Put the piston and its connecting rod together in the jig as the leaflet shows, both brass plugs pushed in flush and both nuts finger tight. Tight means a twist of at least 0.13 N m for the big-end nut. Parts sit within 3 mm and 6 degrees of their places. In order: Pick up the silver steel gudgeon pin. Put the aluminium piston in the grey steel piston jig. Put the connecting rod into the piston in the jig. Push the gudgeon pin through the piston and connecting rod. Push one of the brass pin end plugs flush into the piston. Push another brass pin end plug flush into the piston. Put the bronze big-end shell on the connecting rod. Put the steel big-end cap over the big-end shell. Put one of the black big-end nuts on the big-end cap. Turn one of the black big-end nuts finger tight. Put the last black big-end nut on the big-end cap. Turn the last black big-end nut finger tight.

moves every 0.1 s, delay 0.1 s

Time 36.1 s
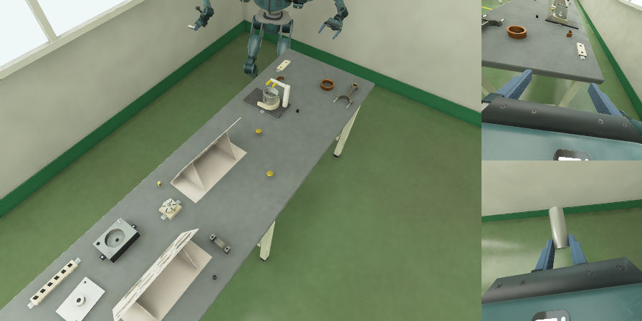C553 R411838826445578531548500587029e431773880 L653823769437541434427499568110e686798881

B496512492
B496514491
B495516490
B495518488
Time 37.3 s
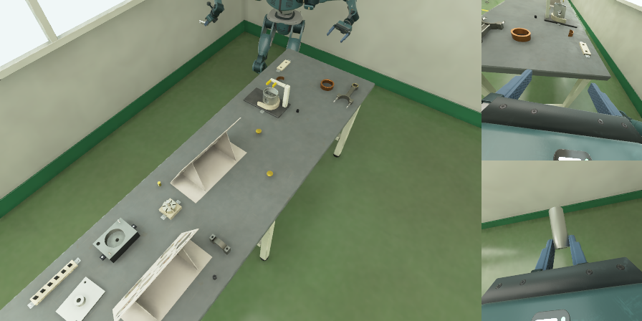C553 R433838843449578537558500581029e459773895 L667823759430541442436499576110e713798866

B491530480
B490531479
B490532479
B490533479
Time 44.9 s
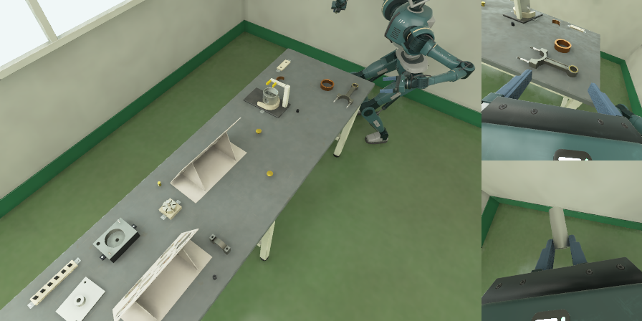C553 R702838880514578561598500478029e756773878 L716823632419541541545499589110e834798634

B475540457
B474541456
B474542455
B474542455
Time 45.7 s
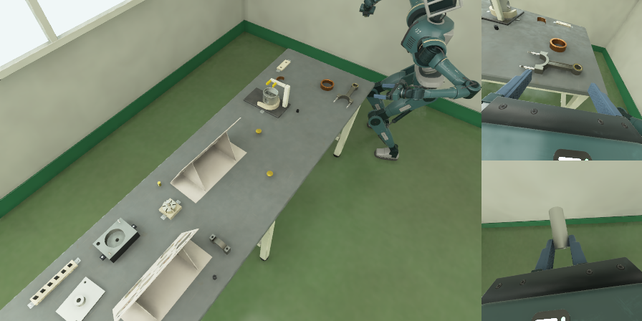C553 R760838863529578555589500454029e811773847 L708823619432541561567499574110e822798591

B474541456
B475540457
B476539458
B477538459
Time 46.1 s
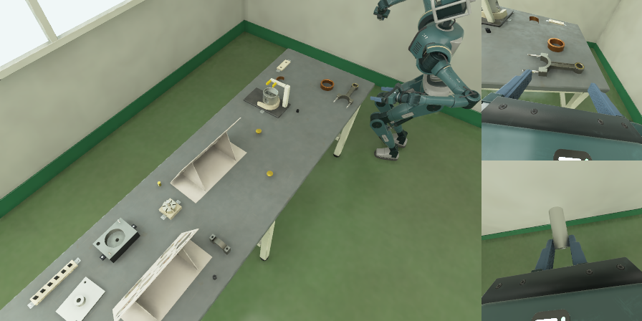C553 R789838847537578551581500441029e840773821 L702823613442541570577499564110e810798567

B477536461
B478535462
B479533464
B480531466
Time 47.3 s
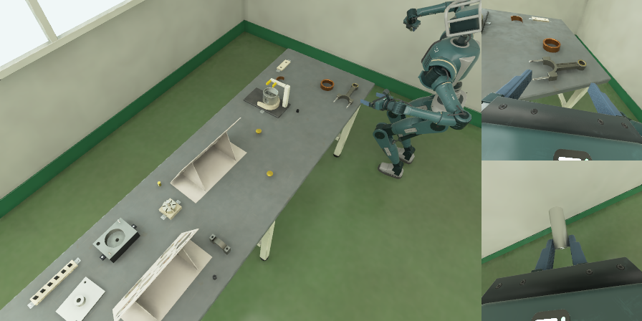C553 R834838808549578539563500422029e877773770 L690823605462541583591499542110e782798532

B494509489
B495507492
hold
B499502498
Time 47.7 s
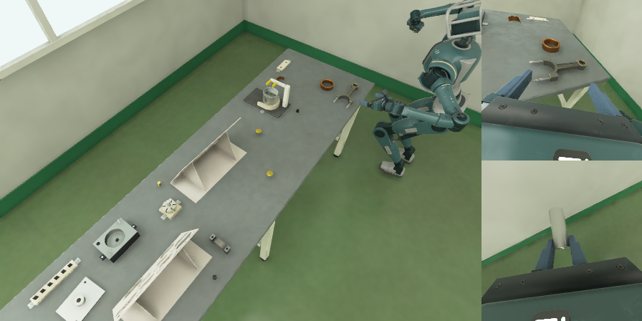C553 R838838804550578538561500421029e880773765 L689823604464541584592499540110e779798530

hold
B499503498
B497505497
B496507495
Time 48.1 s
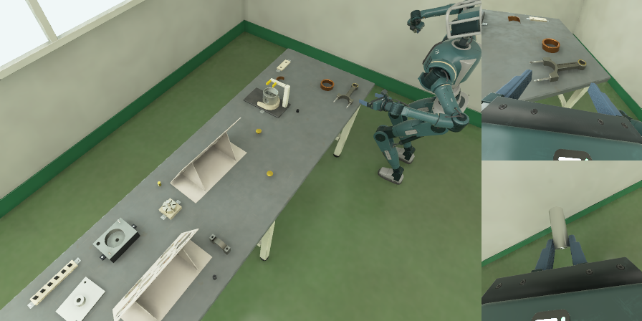C553 R838838803550578538561500421029e880773763 L688823604465541584592499539110e778798529

B496509494
B495511493
B494513491
B493514490
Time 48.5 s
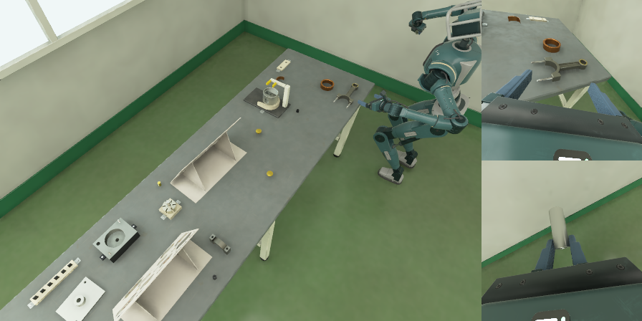C553 R840838798551578537559500419029e881773757 L687823602466541585593499537110e775798525

B493516489
B492518488
B491520487
B490521486
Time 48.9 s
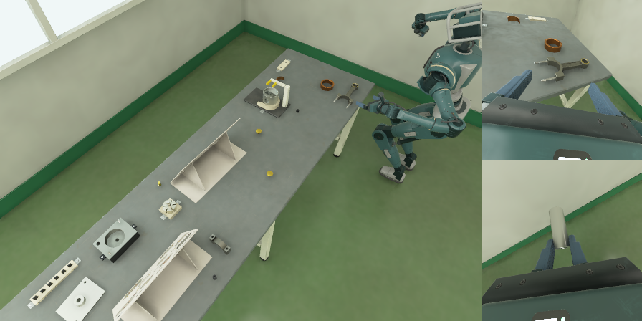C553 R844838789552578535556500417029e883773747 L683823599469541586594499534110e768798519

B489522484
B488524483
B488526482
B488528482
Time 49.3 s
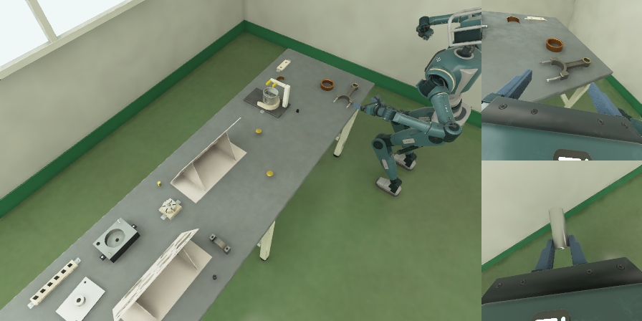C553 R848838777554578532552500415029e886773733 L679823595474541587596499529110e760798510

B487529481
B486530479
B485532478
B485533477
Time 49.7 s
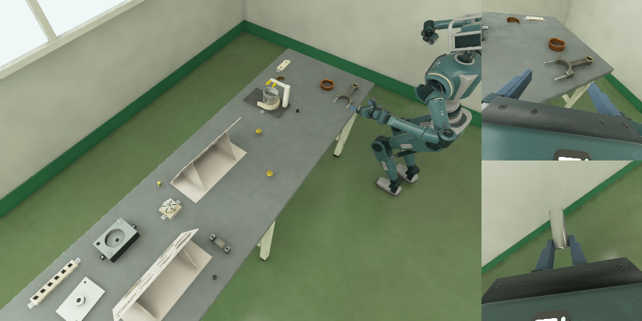C553 R853838761556578529547500412029e887773715 L672823590479541589597499523110e748798501

B485534477
B484535476
B483537476
B483537475
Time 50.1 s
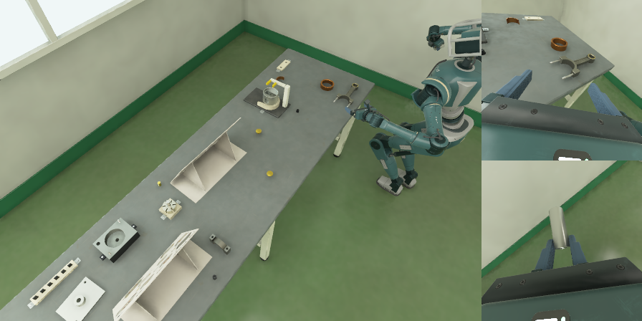C553 R857838743557578525540500409029e888773695 L664823585485541590599499517110e734798490

B483538474
B483539473
B482540473
B482540473
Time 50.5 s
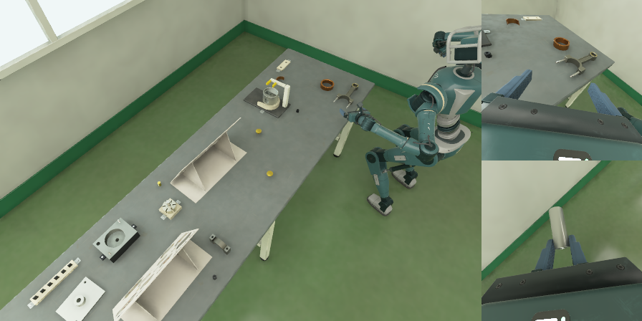C553 R859838725559578521534500406029e887773678 L657823580491541591600499510110e722798483

B481541472
B481541472
B481542472
B481542472
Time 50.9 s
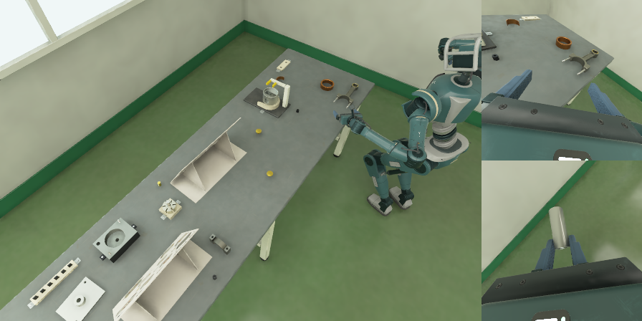C553 R861838703561578516526500403029e885773654 L647823576499541591600499502110e704798473

B481543471
B481542471
B481542471
B481542472
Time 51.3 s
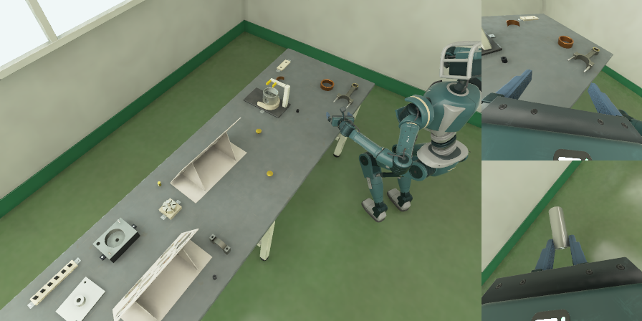C553 R860838678562578510517500401029e879773623 L635823571508541591600499492110e680798463

B481543471
B481542472
B481542472
B482541472
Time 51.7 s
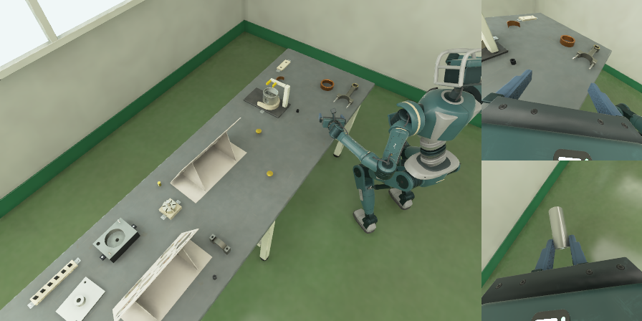C553 R858838658562578506510500400029e874773605 L626823568514541590599499485110e665798458

B482541472
B482540473
B482540473
B482539473
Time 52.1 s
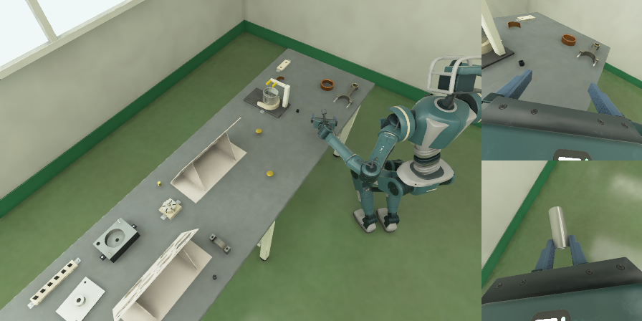C553 R854838637563578501501500400029e865773583 L615823566522541589597499477110e645798453

B483538474
B483537475
B484536476
B484535476
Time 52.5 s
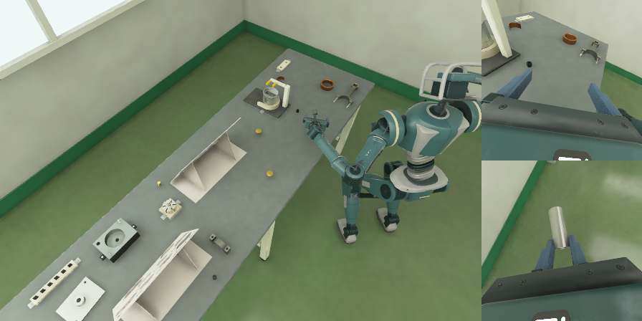C553 R848838615563578495493500400029e853773558 L604823565529541586595499468110e621798449

B485534477
B485532478
B486531479
B486530479
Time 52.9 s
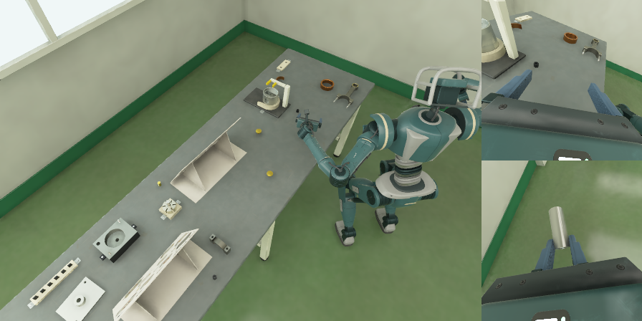C553 R843838600562578492487500401029e846773545 L597823565534541585593499463110e609798449

B487529480
B487527482
B488526483
B489524484
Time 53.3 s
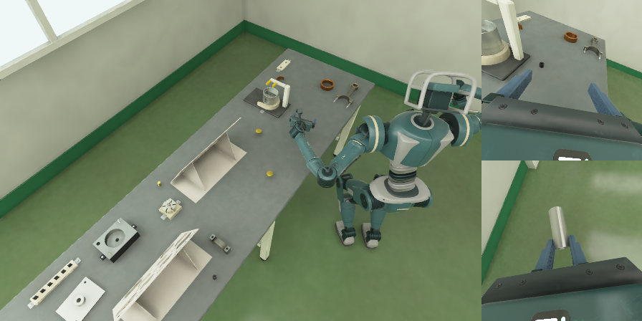C553 R837838586562578488481500402029e837773530 L589823565539541582591499458110e594798448

B490523484
B490521485
B491519487
B492517488
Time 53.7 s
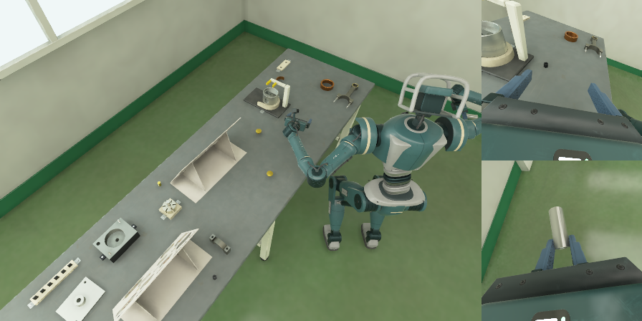C553 R832838575561578485477500403029e829773519 L583823566543541581589499454110e583798449

B492516489
B493514490
B494512492
B495510493
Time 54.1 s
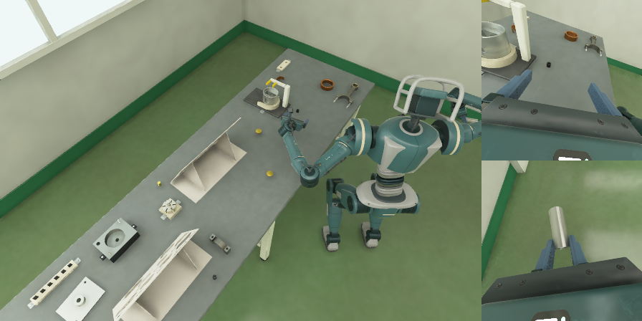C553 R828838567560578483474500404029e822773510 L579823566545541579587499451110e573798449

B496509495
B497507496
B498505497
hold
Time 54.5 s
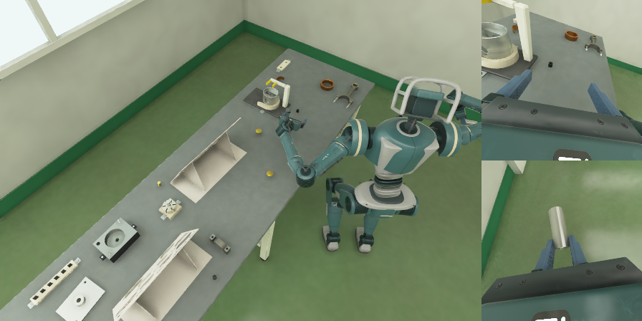C553 R826838564560578482472500404029e819773507 L577823566547541578586499449110e570798449

hold
hold
B502501500
B510507500
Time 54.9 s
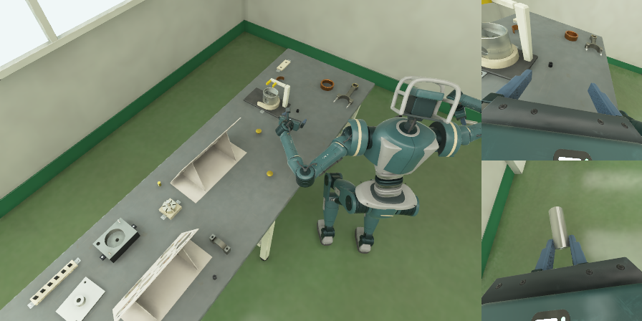C553 R826838564560578482472500404029e819773507 L577823566547541579586499449110e570798450

B522514500
B531519500
B531518501
B520512501
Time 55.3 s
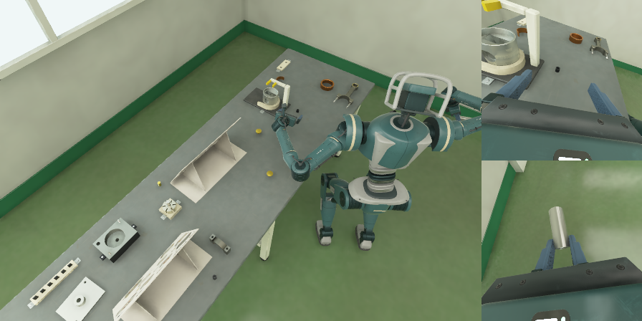C553 R820838574560578482472500404029e814773515 L571823576546541578586499449110e565798457

hold
hold
hold
hold
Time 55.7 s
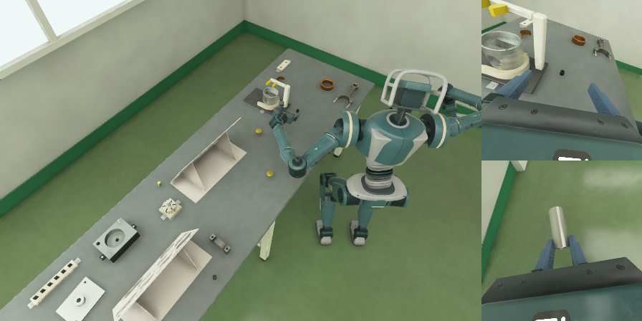C553 R818838578560578482472500404029e812773521 L570823579546541579586499450110e562798462

hold
hold
L512502505495502502500
L525505511490505503500
L536507516487506505500
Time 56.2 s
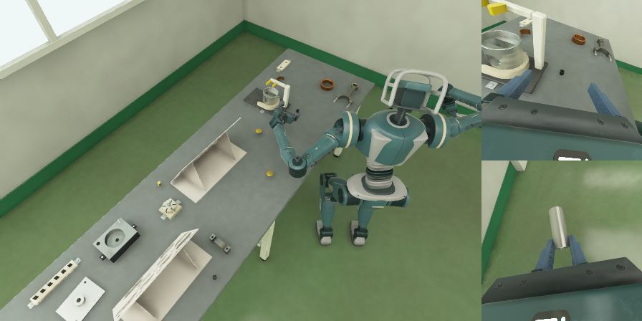C553 R818838578560578482472500404029e812773521 L573823580547545576585498448110e559793465

L541508519485506507500e477468535
Re500500500 L546509521485506509500e475471546
L548509522486505509500e477480554
L549508522488504509500e479490559
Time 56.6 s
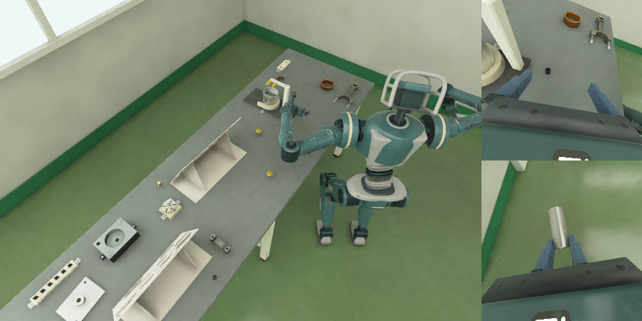C553 R818838578560578482472500404029e812773520 L591827588547565560581496441110e550781484

L548509522490503509500e483505565
L547506524493502508500
L547507524495501508500
L547507524498500507500
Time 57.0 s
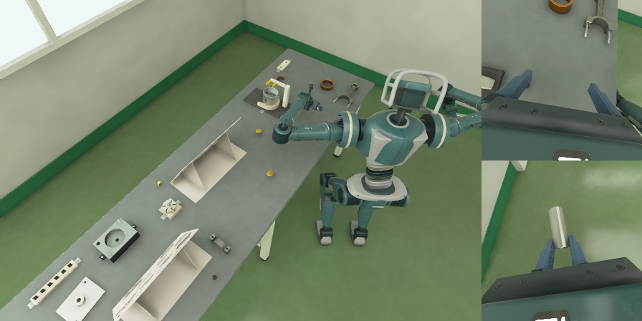C553 R818838578560578482472500404029e812773520 L609830596540577550578499438110e545784505

L548506525501500505500
L549505526502500502500
L549505526504500500500e521518560
L549505526506500498500e524515553
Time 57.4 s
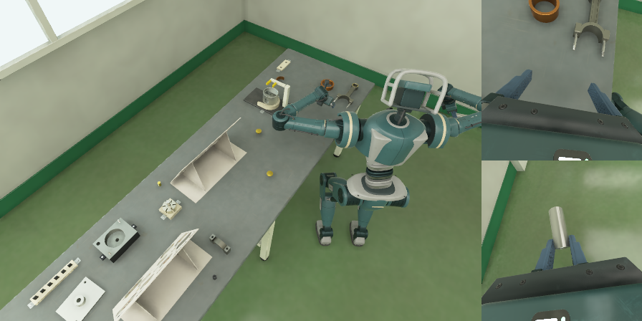C553 R818838578560578482472500404029e812773521 L632833608535579550578505438110e551795541

L549504526507500496500
L549504525507501493500
L547504524507501490500
L539503520505501490500
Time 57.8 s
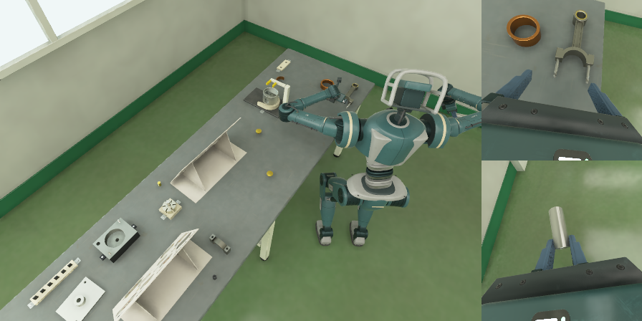C553 R818838578560578482472500404029e812773521 L654834618541571557578505438110e563803558

L528502514504501492500
L515500508503500495500
hold
L500500500
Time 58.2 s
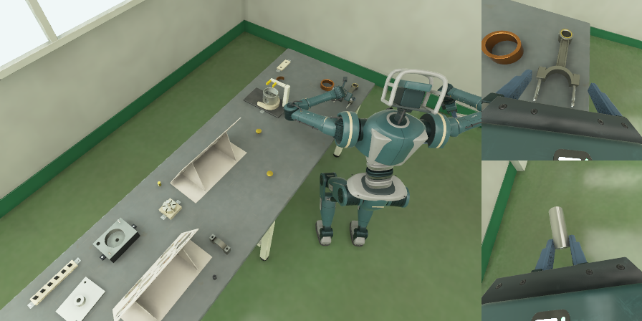C553 R818838578560578482472500404029e812773520 L664835623547564560578500438110e568807562

hold
L500501501
L505504507501500502500
L510509515502500503500
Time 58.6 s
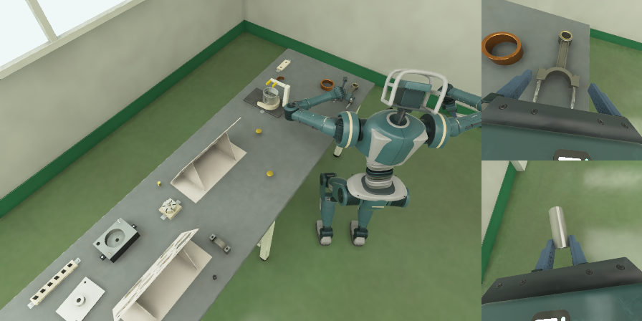C553 R818838578560578482472500404029e812773520 L665836624547564561578501438110e569807563

L514512520503500504500e518504516
L513514519503500505500
L509513512
L503513505501500501500
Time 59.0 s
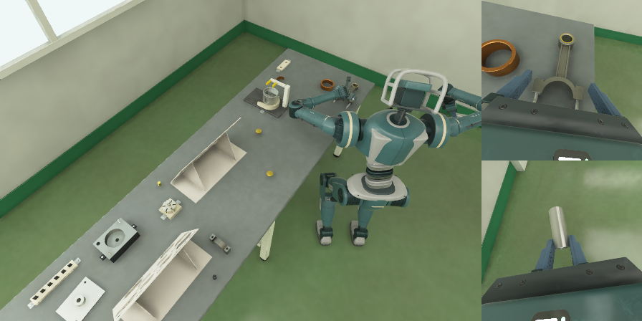C553 R818838578560578482472500404029e812773521 L670841631543565563578508438110e576810569

L500508501
hold
L500500500
hold
L500500500
L500501500
L500502501
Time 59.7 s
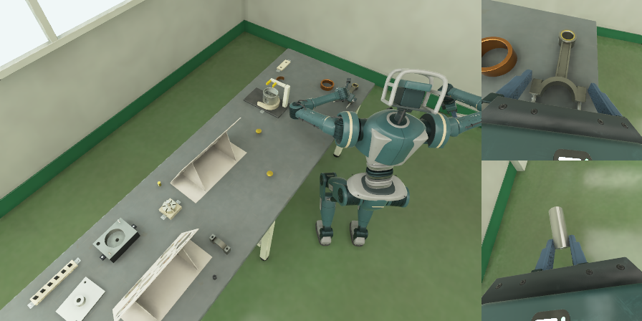C553 R818838578560578482472500404029e812773521 L671843631543564563578508438110e576811568

L499502501
L497503502
L497506502498500496500
L499509501495500493500
